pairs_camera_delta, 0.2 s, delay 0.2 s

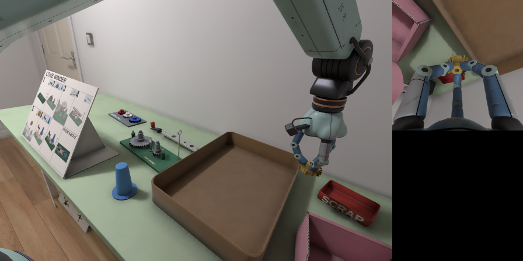R 303 84 464, 6 89 45, 23 -45 86, 15, tips 0 -17 146, 14 7 145, -14 7 145. Base. Camera 403, 8 -90 -43

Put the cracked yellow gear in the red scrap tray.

position x=+84 y=+42 z=+28 rotation rx=+3.6 ry=-4.7 rz=-13.6 grip=-15 thumb thumb_x=+0 thumb_y=+13 thumb_z=-6 index index_x=-13 index_y=-10 index_z=-8 middle middle_x=+13 middle_y=-11 middle_z=-9 | base forward=+0 left=+0 turn_left=+0.0
